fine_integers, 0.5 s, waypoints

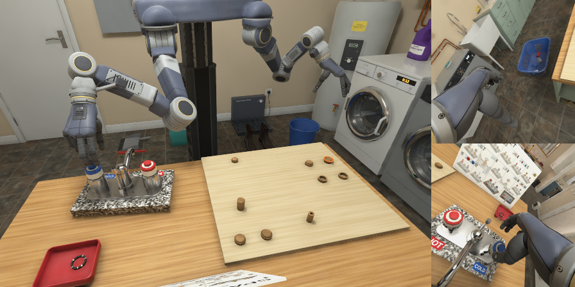R 386 -500 166, 0 -1 -100, 95 -31 0, 59, tips 15 9 124, 24 83 126, 7 83 125, -10 41 62, -21 39 57. L 348 423 169, 0 0 -100, -80 -60 0, 96, tips 15 12 123, 21 -106 124, 4 -106 125, -13 -107 122, -28 -104 102. Base. Camera 1005 -417 539, -76 34 -55, 42 91 -2
38579,-50017,16643,25338,18444,-50,5871,1511,943,12449,2415,8326,12556,653,8303,12517,-1026,4079,6205,-2137,3935,5749,34795,42339,16881,28128,-13974,-20,9600,1505,1198,12309,2110,-10566,12423,401,-10620,12530,-1254,-10691,12154,-2814,-10437,10222,0,0,0

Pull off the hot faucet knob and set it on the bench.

43203,-37787,14881,19466,24586,10,5826,1496,1027,12451,2413,8348,12556,657,8297,12499,-1024,4072,6496,-2078,3881,5964,34805,42406,16853,28122,-13971,-18,9600,1505,1199,12309,2111,-10566,12423,401,-10620,12530,-1255,-10690,12154,-2815,-10437,10222,-7,3,-1
